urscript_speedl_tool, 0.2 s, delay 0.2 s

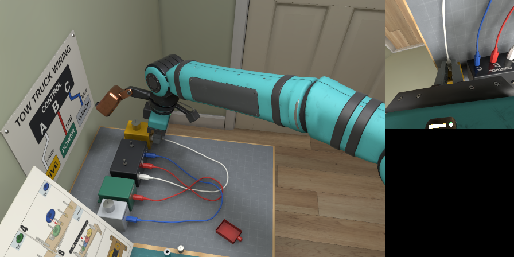R -101 749 675, -18 98 3, -15 0 -99, 11. Camera 780, 0 73 69, 100 0 0

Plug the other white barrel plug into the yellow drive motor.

speedl(in_tool([0.007, -0.005, -0.001, 0.00, 0.00, 0.00]), a=5)
rq_move(194)
